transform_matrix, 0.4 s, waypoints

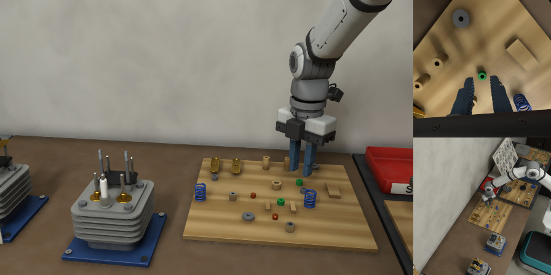R 649 187 50, -1 0 -100, -64 -77 0, 23. Base. Camera -137 285 450, 91 12 -40, 13 -99 0
matrix: 0.768 -0.641 -0.005 0.649 -0.641 -0.768 0.003 0.187 -0.006 0.001 -1.000 0.050; gripper: 0.023
base: 0.000 0.000 0.000

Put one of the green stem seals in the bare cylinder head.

matrix: 0.767 -0.642 -0.003 0.649 -0.642 -0.767 0.001 0.187 -0.003 0.001 -1.000 0.024
